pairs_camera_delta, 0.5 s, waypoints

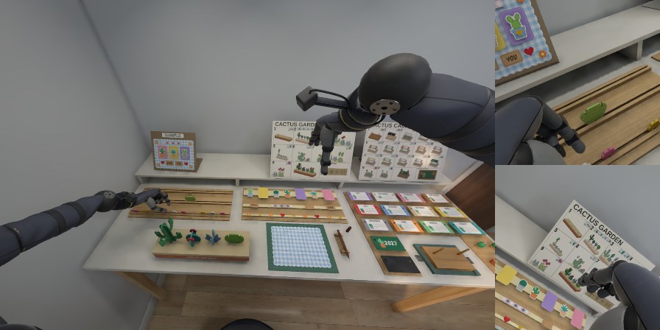R 184 -27 427, 0 75 66, 8 -66 75, 96, tips 15 -12 123, 21 106 124, 4 106 125, -13 107 122, -28 104 102. L -364 185 736, 45 70 56, -21 69 -70, 6, tips 15 -32 124, 16 -62 125, 6 -44 74, -10 -40 66, -21 -39 60. Base. Head 5 41. Camera 728, 0 -75 -66

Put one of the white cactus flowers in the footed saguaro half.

R: position x=+0 y=+0 z=+0 | L: position x=-10 y=+21 z=+50 rotation rx=-5.3 ry=-6.5 rz=-11.8 grip=-1 thumb thumb_x=+0 thumb_y=+0 thumb_z=+0 index index_x=+0 index_y=+1 index_z=+0 middle middle_x=+0 middle_y=+0 middle_z=+0 ring ring_x=+0 ring_y=+0 ring_z=+0 little little_x=+0 little_y=+0 little_z=+0 | base forward=+0 left=+0 turn_left=+0.0 | head pan=+0.1 tilt=+0.1
